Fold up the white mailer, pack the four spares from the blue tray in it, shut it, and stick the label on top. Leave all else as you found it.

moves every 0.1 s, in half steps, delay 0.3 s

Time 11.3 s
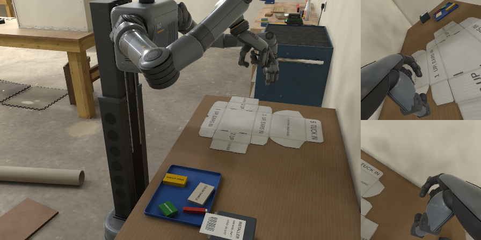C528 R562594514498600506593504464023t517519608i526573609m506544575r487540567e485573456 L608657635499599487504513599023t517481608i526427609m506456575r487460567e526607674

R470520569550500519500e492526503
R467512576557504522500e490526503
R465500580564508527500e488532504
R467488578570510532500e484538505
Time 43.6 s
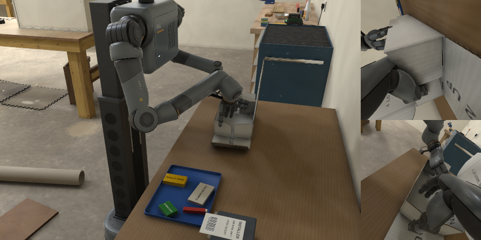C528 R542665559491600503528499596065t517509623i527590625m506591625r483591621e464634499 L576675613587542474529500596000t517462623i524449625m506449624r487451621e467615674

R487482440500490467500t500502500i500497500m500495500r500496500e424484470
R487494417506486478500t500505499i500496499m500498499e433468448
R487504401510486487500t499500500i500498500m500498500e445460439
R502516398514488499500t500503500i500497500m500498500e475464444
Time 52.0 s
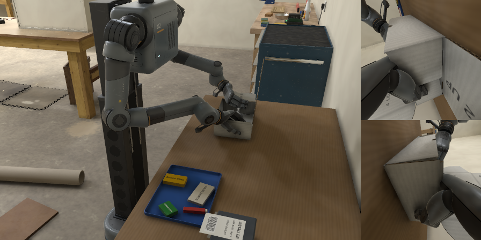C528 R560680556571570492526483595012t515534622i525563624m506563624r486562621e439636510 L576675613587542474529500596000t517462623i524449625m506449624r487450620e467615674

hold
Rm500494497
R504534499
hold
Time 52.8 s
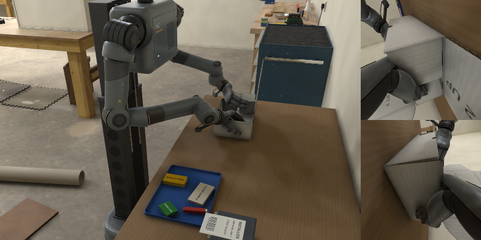C528 R560680556570571491529483594008t514535621i525559623m506560623r486562621e439637512 L575675613587542474529500596000t517462623i524449625m506449624r487450620e467615674

Rt505510497i500498499m500499499
Rt504508498i500499500m500499500r500499500 Li498525486m500504498r500503498
R503534498t504506499i500500501m500501500r500498499
Rt504505499i500501500
Rt504505499r500499500
Rt503505499i500501500
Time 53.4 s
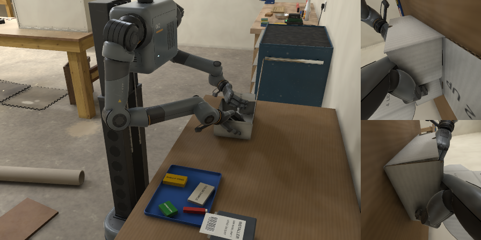C528 R560680556570571492528483594010t514534621i525560623m506561623r486562621e439637511 L575675613587542474529500596000t517463623i524449625m506449624r487450620e467615674

Rt503505499 Lr500502499
Rt503504499
hold
R502524496t504512497i500496499m500498500r500498499
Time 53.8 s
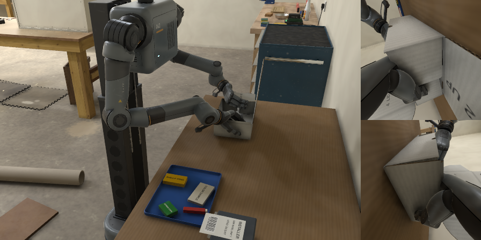C528 R560680556570571493528483595013t514532622i525561623m506562623r486562621e440637510 L575675613587542474529500596000t517463623i524449625m506449624r487450619e467615674

R502508493t505523492i499490496m500495498r500496499
R502498493t506529488i499487495m500493497r500495498
R502498496
Rt505528488i499488496m500493498r500495498
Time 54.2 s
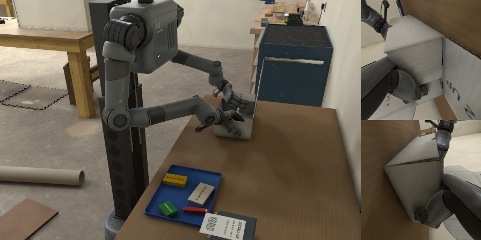C528 R560680556569572493527483595012t515532622i525560623m506561623r486561621e440637510 L575675613587542474529500596000t517462623i524449625m506449624r487450619e467615674

Rm500493498
Rt505529488i499488496m500492498
Rt505529487
hold
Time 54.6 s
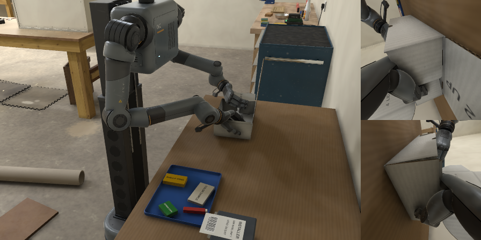C528 R560680555570571492527484595006t516535622i524557622m506559623r486561621e439637510 L575675613587541474529500596000t517462623i524449625m506449624r487450619e466615674

Rr500495498
Rt504528487
hold
hold
R503508500t504526489i499490496 Lt503472488i498524488m500503499r500501500
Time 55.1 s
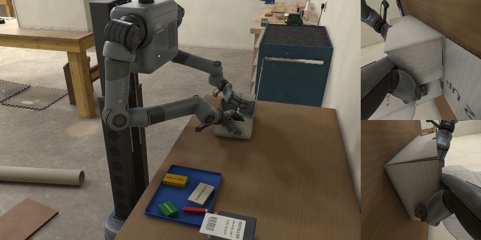C528 R560680555570571492527484595005t515536622i524556623m506558624r486561621e439637510 L575675613587541474529500596000t517462623i524449625m506449624r487450619e466615674

R504518502t503522491i499493497m500495497 Lt503476490i498521489m500502499
R504528502t503519493i500495498m500496498r500496499 Lt502479492i498519491m500501499
R503536500t503518494i500497499m500497499r500497499 Lt502481493i499517492r500501500
R502536499t504516494i500496498r500498500 Lt502482494i499516493m500499500
R503536500t504515495i500497499m500498499 Lt501483494i499515493
Rt504514495i500498499 Lt501484494
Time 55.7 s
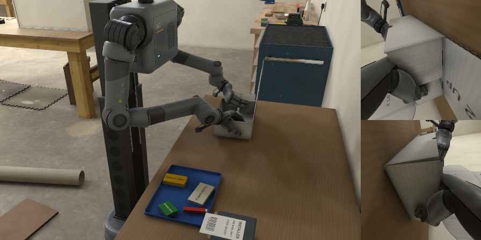C528 R560680555570571492528483595005t515535622i524555623m506558623r486560620e439637510 L575675613587541474529500596000t517463624i524449625m506449624r487449620e467615674

Rt504514496 Li499515494m500504498
Rt504513496 Lt501485495i499514494
hold
Ri500499500m500499500 Li499511495m500501499
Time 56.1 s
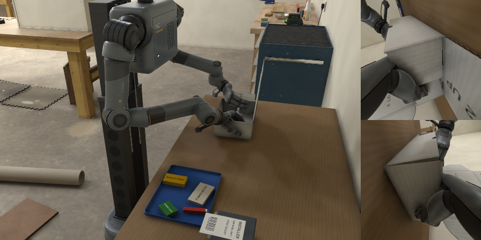C528 R560680555570571492528483594005t514535622i524555622m506558623r486560621e440637511 L575675613587541474529500596000t517464624i524449625m506448624r487450620e467615674

R502534499 Li499509496m500501499
hold
Rt504513496
Rt504510498i500500499
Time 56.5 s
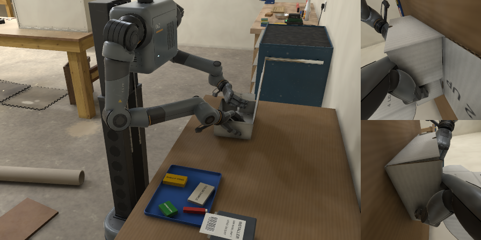C528 R560681556570571492528483594005t514534622i524555622m506558623r486560621e440637511 L575675613587541474529500596000t516466624i524452624m506451623r487450620e467615674

Rt504509498i500501500
Rt504508498m500500499
Rt504507498i500501501m500501500
hold
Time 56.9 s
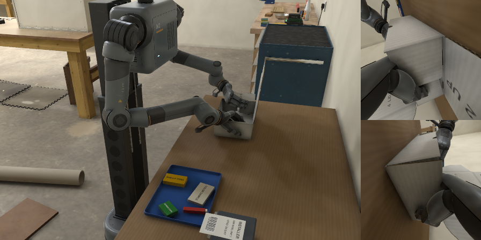C528 R560681556570571492528483594006t514534622i524555623m506558623r486560621e440637511 L575675613587541474529500596000t516465624i524450625m506450623r487450620e467615674

Rt503507499i500501501
Rt503507499i500501500
R502532499
hold
Rt503507498
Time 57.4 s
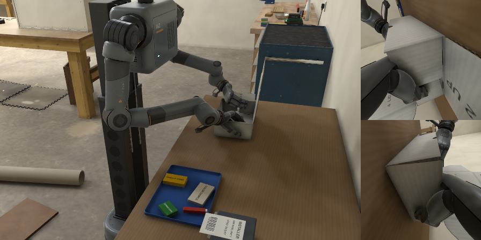C528 R561681556570571493528483594009t514533623i524558623m506559623r486560621e440637510 L575675613587541474529500596000t516465624i524450625m506450623r487450620e467615674

hold
R502528499 Lt501491498i500506498m500501500
R500518497 Lt500499500i500501500m500501500
R500512497 L506508498t500501500i500499500m500499500r500499500
R502512499 Lt500501500i500498500m500498500r500498500
L498490504501500504500t500501499i501494501m500497500r500497500
L484450512507496522500t500502499i500495500m500497500r500497500
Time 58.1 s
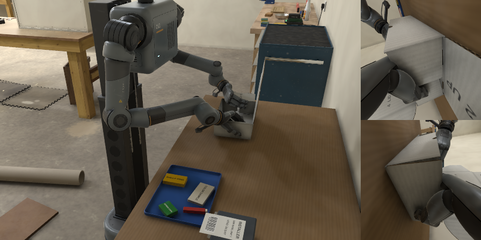C528 R561681556570571493527483595009t515533623i524558623m506559623r486560621e440637510 L575675613587541474529500596000t516466624i524450625m506450623r487450620e466615674

L479422519508496537500t500506499i501486499m500491500r499492500
L488418530504496542500t500510500i502481501m500487501r499486501
L508436544500498546500t501514500i502481500m500483501r498482501
L526462553493500550500t501509500i501486500m500486501
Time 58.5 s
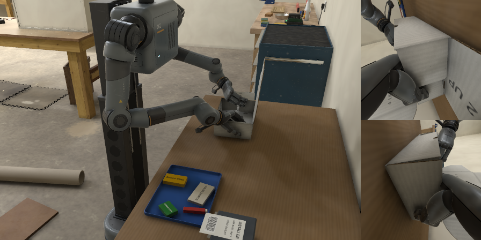C528 R561681556570571493527483595009t516533623i524558623m506559623r486560621e440636509 L573667615582552477528500596005t516469624i524449625m506446623r487447620e469603685

L539476561486502554500t500504500i501493499r499491500
L547478567483504553500m500496500
L550482568483506551500
L543490560487504548500
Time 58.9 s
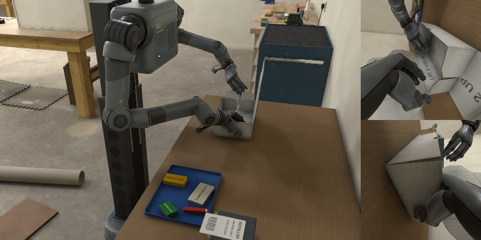C528 R561681556570571493527483595009t516533623i524558623m506559623r486560621e440636509 L573656623562575477525509596036t517481624i526428626m506429624r485429621e475595691

L533512553497502542500
L521548550519498531500e560486499
L512578541520498520500e545500493
L508594530499500511500e533540474
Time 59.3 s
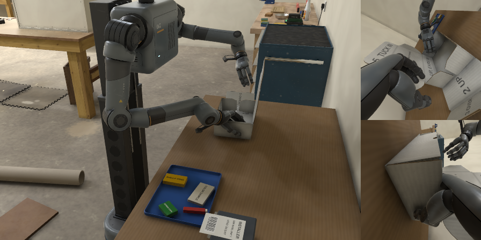C528 R561681556570571493527483595009t516533623i524558623m506559623r486560621e440636509 L580653637529589465521530593040t516482624i526425625m506425624r485425621e492596692

L499590498480500507500e520560464
L485570448478500504500e504554466
L480546425484500502500
L483530435488500501500
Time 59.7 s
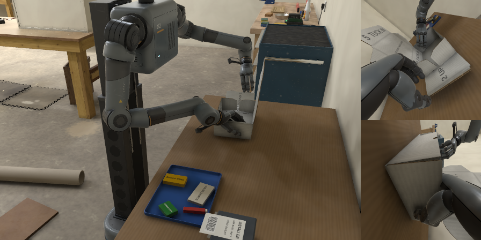C528 R561681556570571493527483595009t516533623i524558623m506559623r486560621e440637509 L583668646513595470516528595040t516482624i526425625m506425624r485425621e503598689

L490512457491500502500
L495484476491498502500
L495458481t502493499
L494442472504500499500t502490499
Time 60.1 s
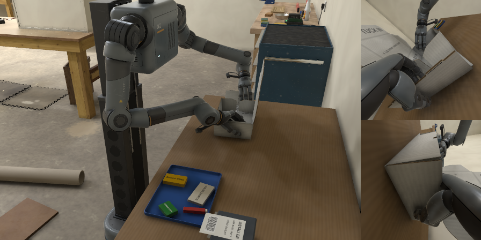C528 R561681556571571493527483595009t516533623i524558623m506559623r486560621e440637509 L579679634510590457515541590042t516484624i526425625m506425624r485425621e504608683

L490436457513502497500t503489499e490456530
L485438441522504496500t503488499
L480448427529506495500t503488499
L477460417529508495500
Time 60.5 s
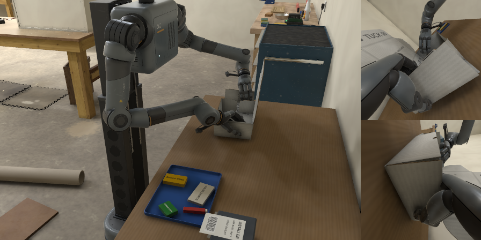C528 R561681556571571493527483595009t516533623i524558623m506559623r486560621e440636509 L578670628511590458515541590046t515488624i526425625m506425624r485425621e500603687

L483462442t501496500i500502500r500504500
L499450506485500504500t500496500i500504500m500502500r501506500
L512446559463496508500t499503501i500499500m500500501r500499500
L519458584460496508500t499504500i500498500m500499500
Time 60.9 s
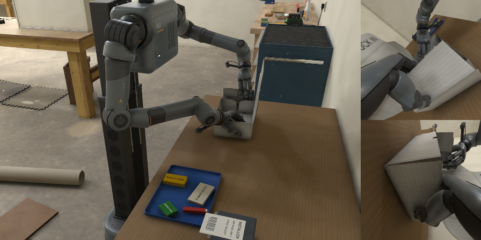C528 R561681556571571493527483595009t516533623i524558623m506559623r486560621e440636509 L574660613512596476520521596037t517479623i526425625m506425624r485425621e504593691

L525478592466496506500t500504500m500499500e484524492
L527500591476498505500e501518492
L528510589482498503500e514518489
L527514591485498504500t500499500e523516487
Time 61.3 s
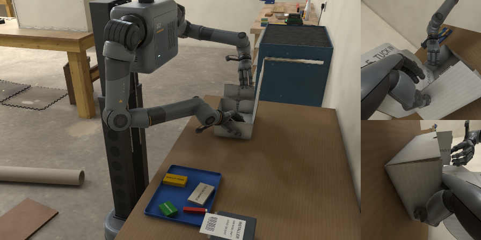C528 R561680556571570493527483595009t516533623i524558623m506559623r486560621e440636509 L575650623510590458517540590038t517480624i526426625m506425625r485426621e498596691

L522512574490498503500e524510489
L511508537e514502495
hold
L502500499500500500500
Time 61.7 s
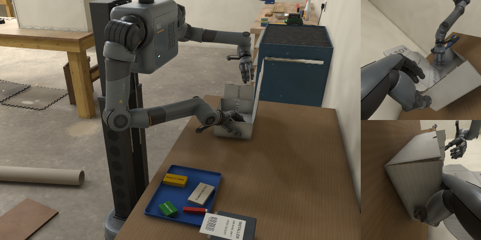C528 R561681556571571493526483595009t516533623i524558623m506559623r486560621e440637509 L580651643508583445514554583041t517482623i526425625m506425625r485425621e500600689

hold
hold
hold
L497532500498498501500t500498500i500502500m500502500r500502500
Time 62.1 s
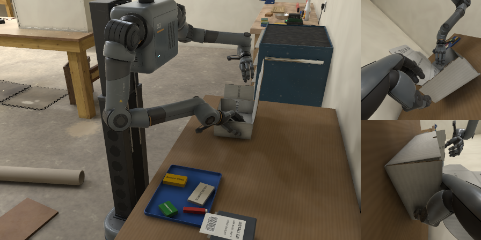C528 R561681556571570493526483595009t516533623i524558623m506559623r486560621e440636509 L582652647508581443514556582040t517481623i526425625m506425625r485425621e502601688

L491564502t500495500i500505500m500505500r500505500
L491576502496498501500m500505500
L490570497496498501500t500496500i500504500m500504500r500504500
L490544477493502500500m500501500e506520485
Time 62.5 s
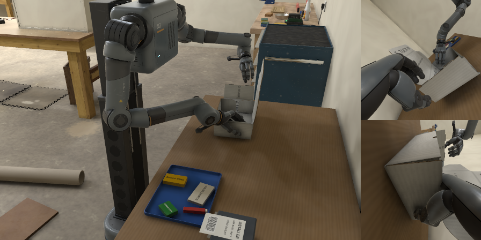C528 R561681556571570493526483595009t516533623i524558623m506559623r486560621e440636509 L581654648508581442513557581039t517481623i526425625m506425625r485425621e502602687

L490516457490504503500t500493499i500504499m500502499
L490504447488506504500t500499500i500501500m500501500
L489500443487506503500t500495499i500504499m500502499
L487488437481506505500t500502501i500499501m500500501
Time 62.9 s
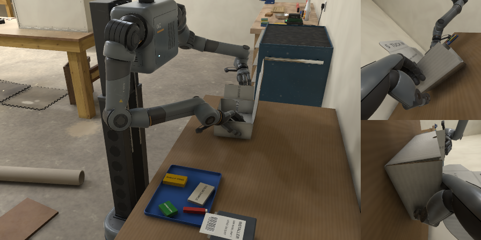C528 R561681556571570493526483595009t516533623i524558623m506559623r486560621e440636509 L579668646508578438512561579029t517476623i526431625m506431625r485431621e504609683

L485478428476506505500
L484482419478506504500i500496501e493522480
L484492419485504504500i500497500e491518485
L485504438509502498500i500497500e485500504
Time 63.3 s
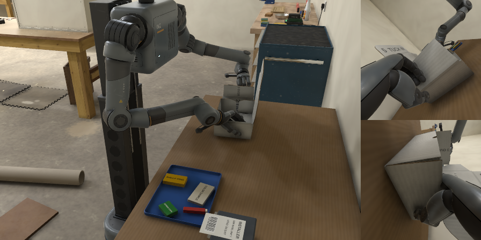C528 R561681556571571493527483595009t516533623i524558623m506559623r486560621e440637509 L576666631502569428514571569023t517473623i525434624m506432624r485431621e503615678

L488510459535500490500
L493512475548496483500
L493518478549494478500
L494524482546490472500
